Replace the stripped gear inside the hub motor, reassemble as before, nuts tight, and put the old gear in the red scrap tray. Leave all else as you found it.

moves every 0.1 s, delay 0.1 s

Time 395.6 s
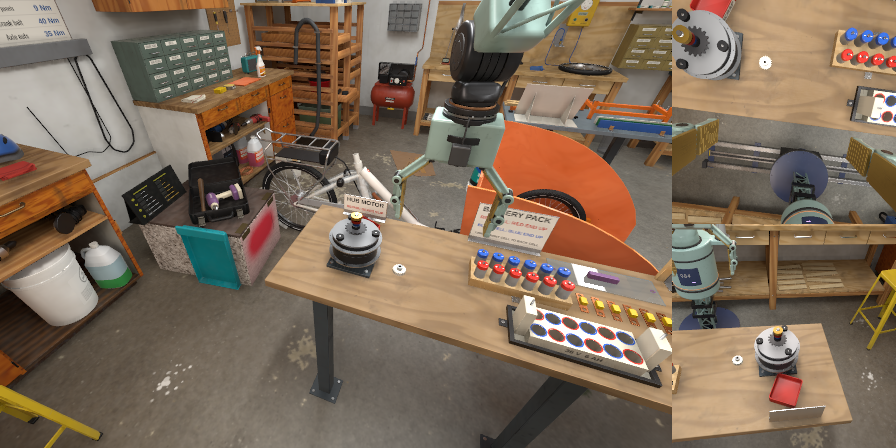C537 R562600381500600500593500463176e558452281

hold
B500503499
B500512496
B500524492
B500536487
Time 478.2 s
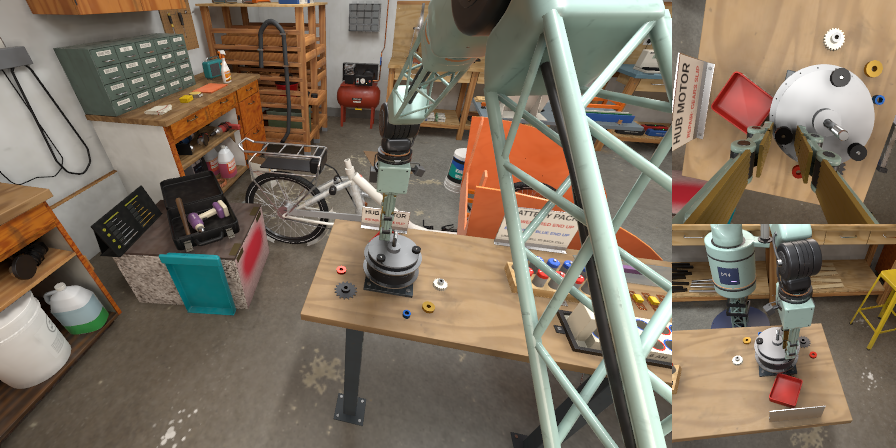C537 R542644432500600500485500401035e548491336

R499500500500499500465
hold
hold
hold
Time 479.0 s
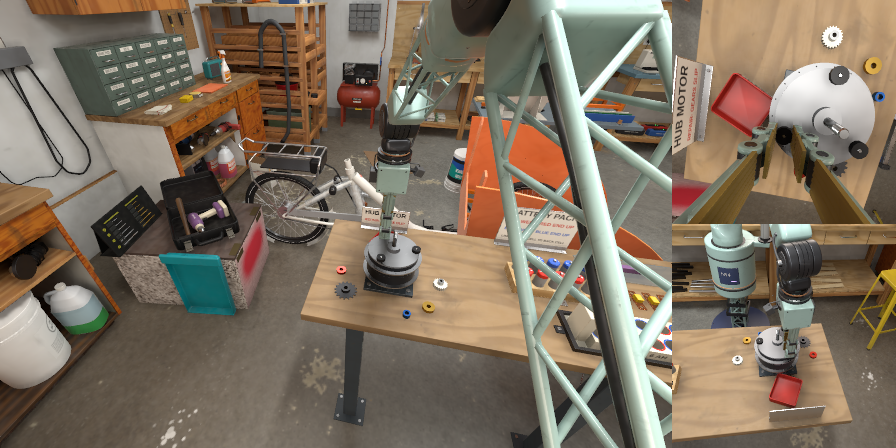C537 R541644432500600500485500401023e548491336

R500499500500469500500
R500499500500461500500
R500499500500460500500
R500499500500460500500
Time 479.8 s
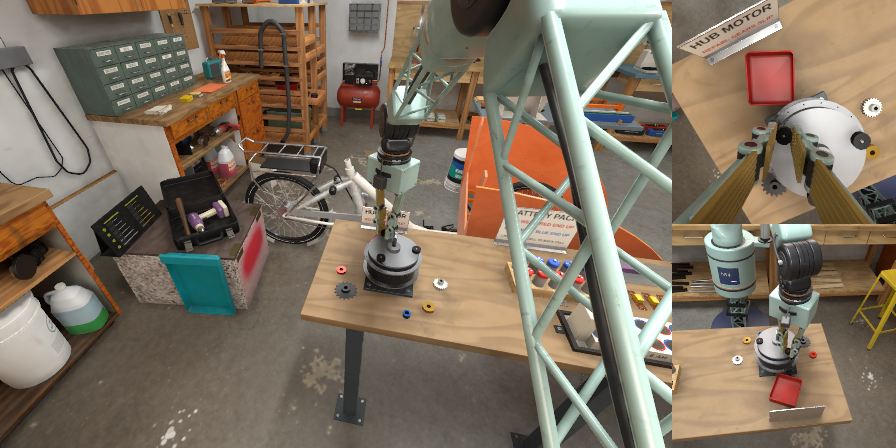C537 R541644432500600500574500433023e548491336

R500499500500460500500
R500499500500460500500
R500499500500459500500
R500499500500460500500
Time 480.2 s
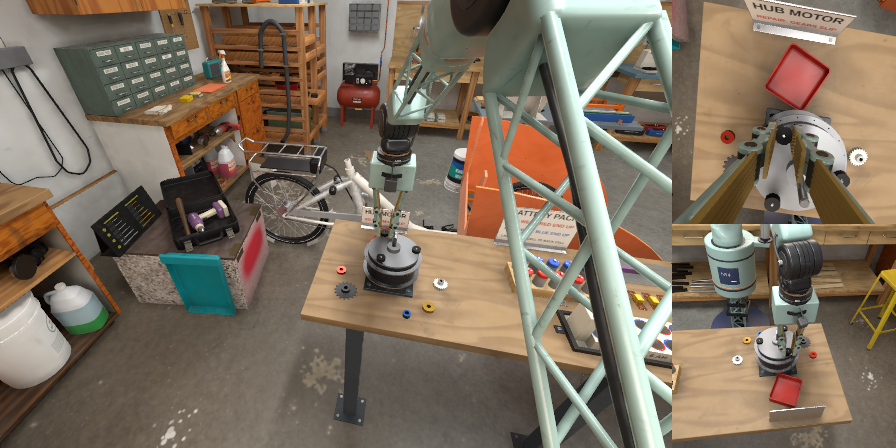C537 R541644432500600500599500488023e548491336

R500499500500460500500
R500498500500459500500
R500498500500459500500
R500498500500460500500
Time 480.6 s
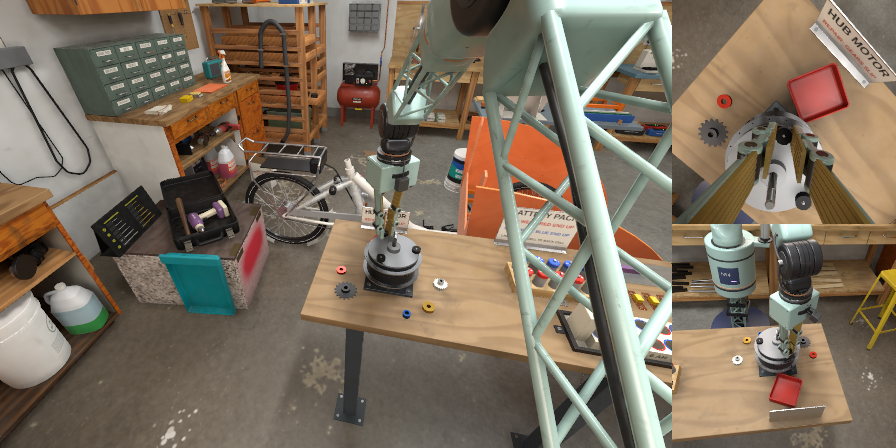C537 R542644431500600500588500548023e548491335

R500498500500460500500
R500498500500460500500
R500498500500460500500
R500498500500460500500
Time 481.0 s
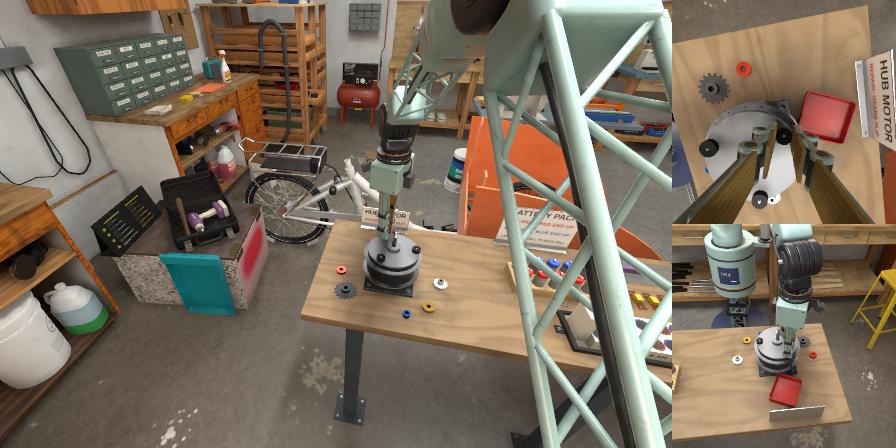C537 R542644432500600500545500589023e548491335

R500498500500459500500
R500498500500459500500
R500498500500460500500
R500498500500460500500
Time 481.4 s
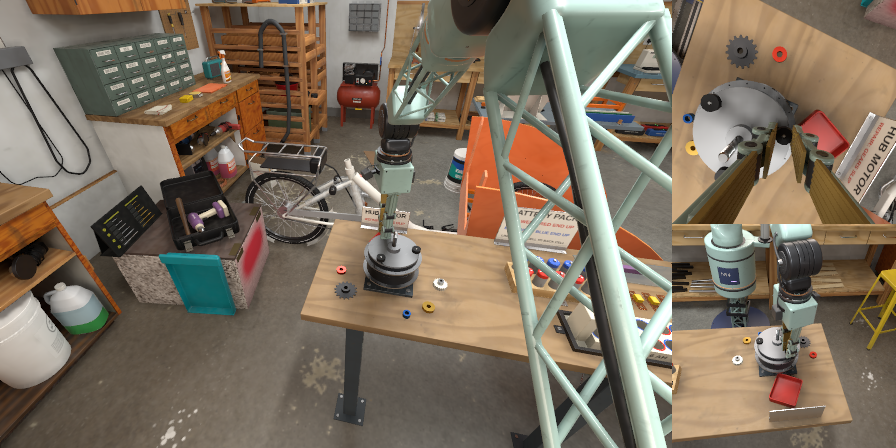C537 R542644432500600500485500599023e548491335

R500498500500460500500
R500498500500459500500
R500498500500459500500
R500498500500460500500
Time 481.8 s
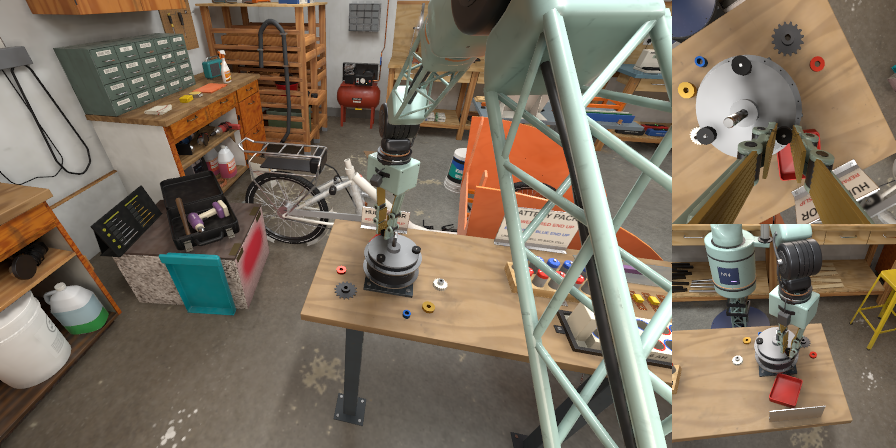C537 R542644432500600500431500572023e548491335

R500497500500460500500
R500498500500464500500
R500499500500478500500
R500498499
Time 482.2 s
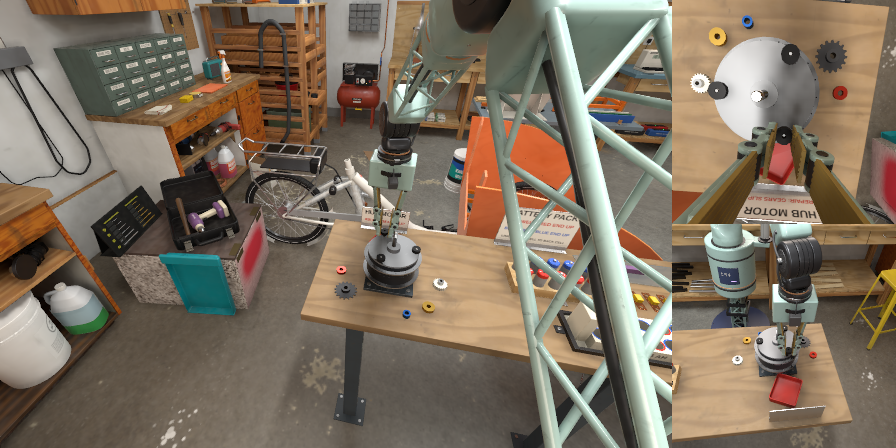C537 R542643432500600500402500522023e548490335

hold
R500499500
hold
hold
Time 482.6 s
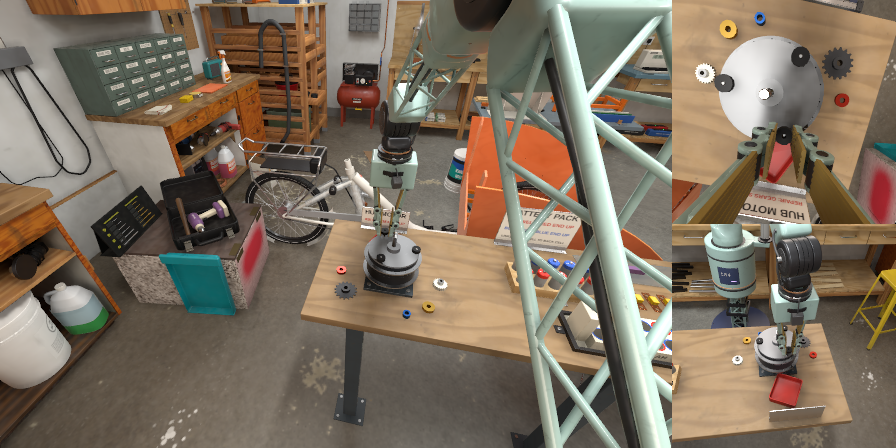C537 R542642432500600500401500516023e548490335

R500491500
R500482500500502500500
R498481500500516500500
R496488501499531500500
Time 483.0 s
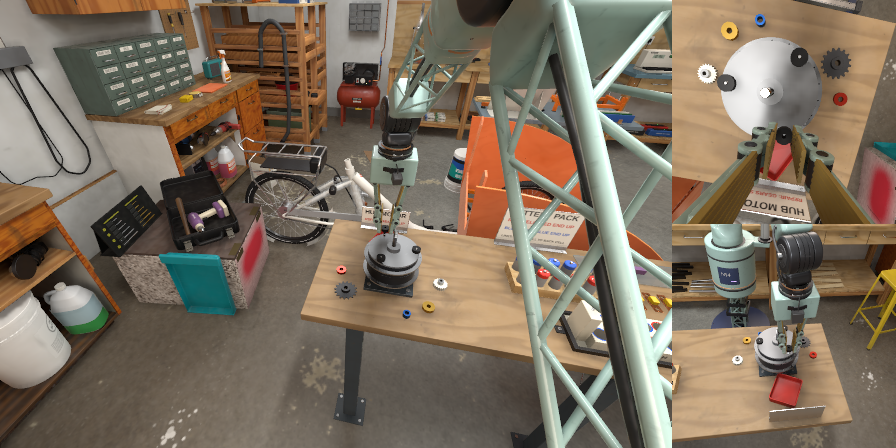C537 R542638432500600501401500517023e548488333

R491493502499539500500
R486494503500540500500
R480497506500538500500
R477499507500537500500
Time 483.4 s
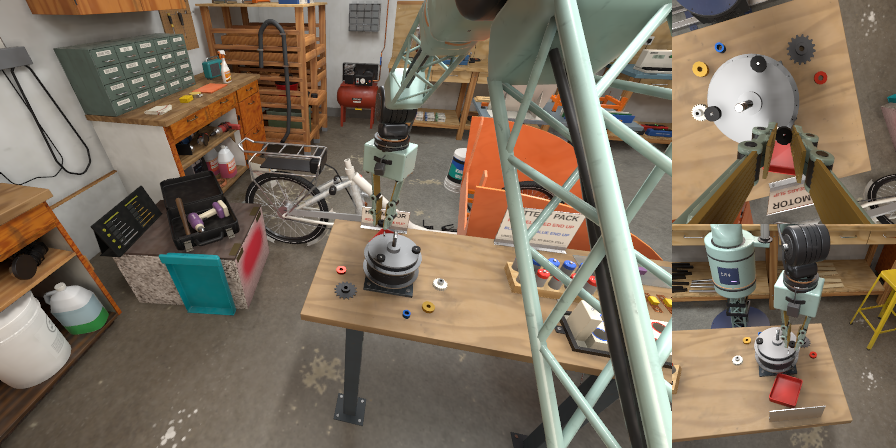C537 R538634432500600500424500565023e546488332

R474502507500537500500
R472504507500538500500
R473508507500538500500
R476512507501537501500
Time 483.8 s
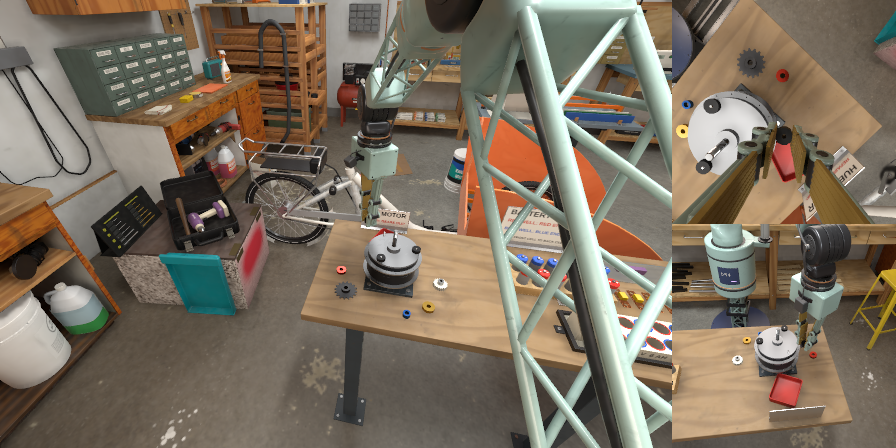C537 R527634436501600500470501595023e540491335

R481516505501537501500
R486522504501538501500
R489527503501539501500
R493530502501540501500
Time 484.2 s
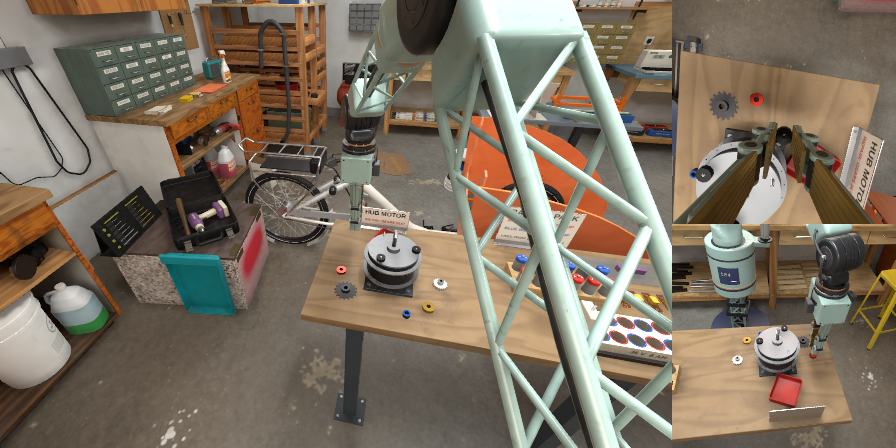C537 R518641438501600499526500596023e535496338

R496532501501541500500
R498533500500542500500
R499532500501541500500
R500529500501541500500
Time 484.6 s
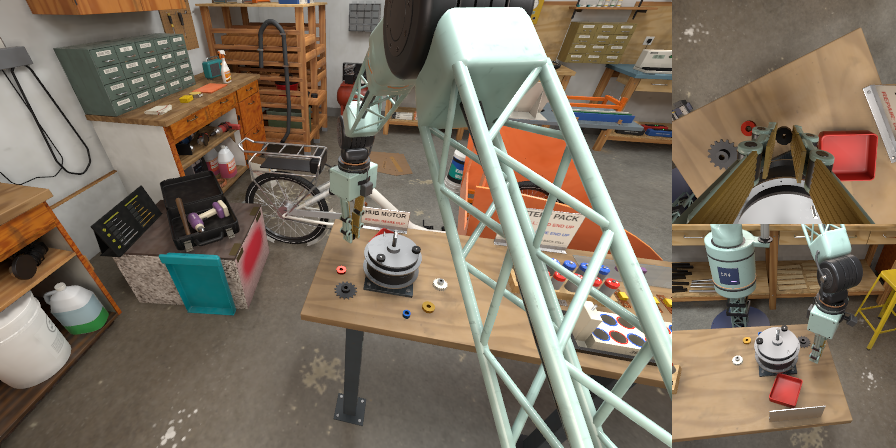C537 R516655439501600499578500563023e533503344

R499526500501537500500
R500528501501522500500
R500529500
R500523500500501501500
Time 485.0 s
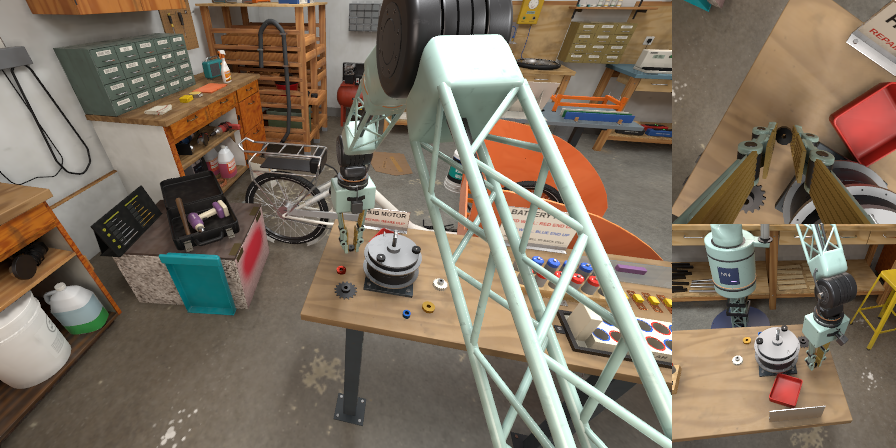C537 R516668439501600500598499518023e532509348

R500513500
hold
hold
R500501500500500500518
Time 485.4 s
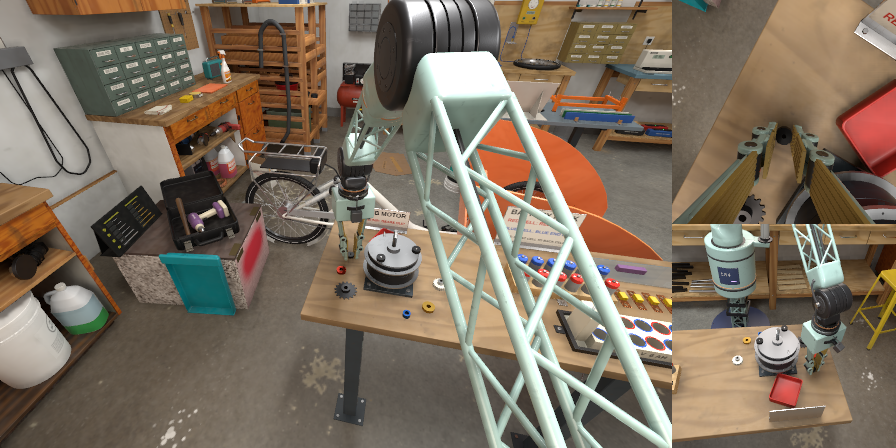C537 R516674439500600500599500517023e532513351

hold
hold
hold
hold
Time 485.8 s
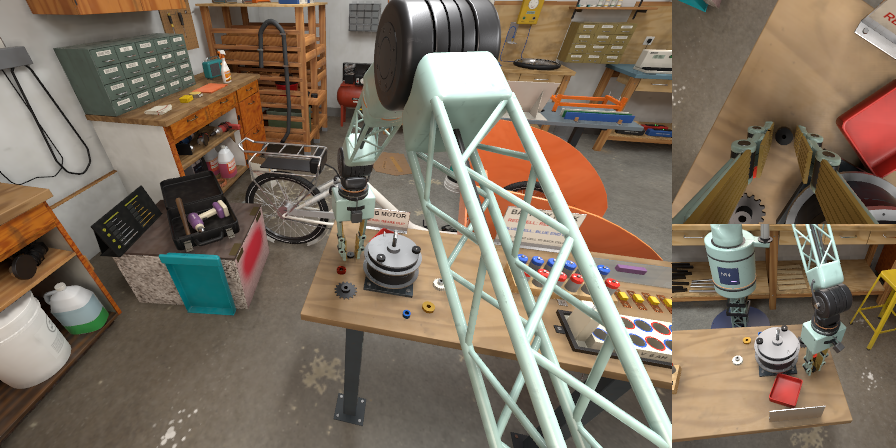C537 R516674439500600500599500517040e532513351

R500489500
R500471500
R500454499500510500500
R500447500500527500500
